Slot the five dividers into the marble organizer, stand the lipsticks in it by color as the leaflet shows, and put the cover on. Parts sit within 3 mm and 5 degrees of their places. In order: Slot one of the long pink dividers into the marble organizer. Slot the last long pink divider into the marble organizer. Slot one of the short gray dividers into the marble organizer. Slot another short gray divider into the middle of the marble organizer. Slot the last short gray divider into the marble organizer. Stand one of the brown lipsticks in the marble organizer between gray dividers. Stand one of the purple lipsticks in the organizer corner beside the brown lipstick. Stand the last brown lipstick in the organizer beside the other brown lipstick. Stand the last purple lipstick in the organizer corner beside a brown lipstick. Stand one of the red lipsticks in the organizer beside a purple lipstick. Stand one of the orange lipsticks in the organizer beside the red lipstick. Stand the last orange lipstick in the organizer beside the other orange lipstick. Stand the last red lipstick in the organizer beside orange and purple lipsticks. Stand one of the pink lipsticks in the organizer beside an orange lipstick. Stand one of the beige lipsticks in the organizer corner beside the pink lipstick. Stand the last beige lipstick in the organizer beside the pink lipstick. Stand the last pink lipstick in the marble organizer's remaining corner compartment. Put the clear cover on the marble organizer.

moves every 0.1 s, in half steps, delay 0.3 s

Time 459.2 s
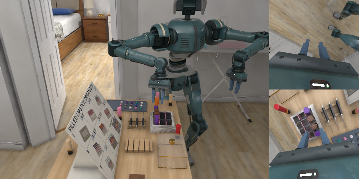C526 R531655519491595470404501529042e471594576 L646655551500600500464500593033e700590602

R555502408523544486500
R555508408522542488500
R550524415518534492500
R545536423513526495500
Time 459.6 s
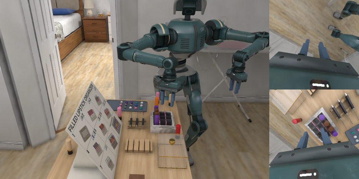C526 R542650500496599487417504556043e485594560 L646655551500600500464500593033e700590602

R527544451
R511540479500504500500
R500526494
hold
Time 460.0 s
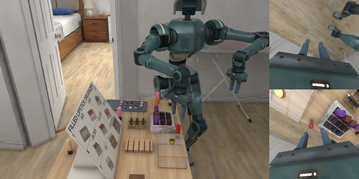C526 R553655483500600501433499574043e509597547 L646655551500600500464500593033e700590602

hold
hold
hold
R498514499
R499528497
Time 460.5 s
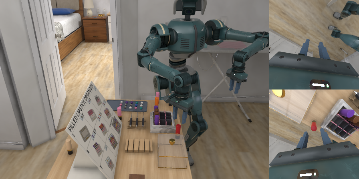C526 R553660482500600501433499574043e514599545 L646655551500600500464500593033e700590602

R501542498
R500548500500500500489
R500540500
R500528500
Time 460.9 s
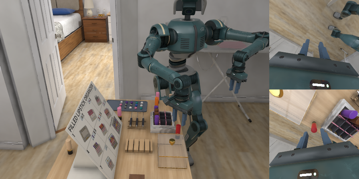C526 R553664481500600500433500574043e514601545 L646655551500600500464500593033e701590603

R500514500
R500504500
hold
R500500500498500499481
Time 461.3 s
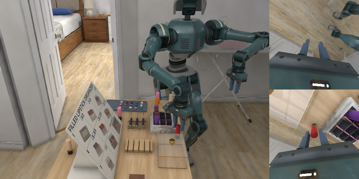C526 R553672481500600501433500574032e515604546 L646655551500600500464500593033e701590603

hold
R500500500500500500500
hold
hold
hold
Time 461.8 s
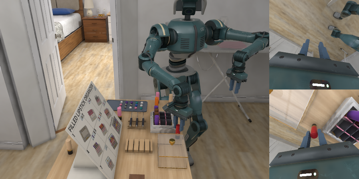C526 R553672481500600500433500574023e515605546 L646655551500600500464500593033e701590603

R500482500
R500462500
R497432503500502500500
R495412507500508500500
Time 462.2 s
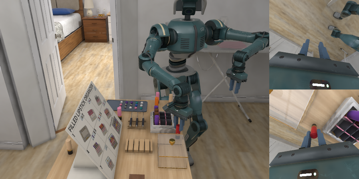C526 R553672481500600500433500574022e515604546 L646655551500600500464500593033e701590603

R489412511500530500500
R484424517502554501500
R477442523502566501500
R473460530502568501500
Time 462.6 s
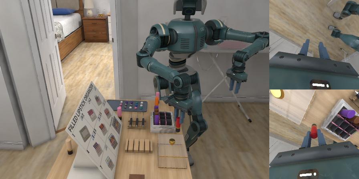C526 R553658482500600499435500576022e512599546 L646655551500600500464500593033e701590602

R467476534501568498500
R462488539501568498500
R456502544502566501500
R455508546502560501500
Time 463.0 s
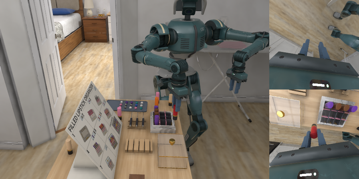C526 R548645487499600500475500597022e504594548 L646655551500600500464500593033e701590603

R466518536500540500500
R481524520500518500500
R492518508
hold
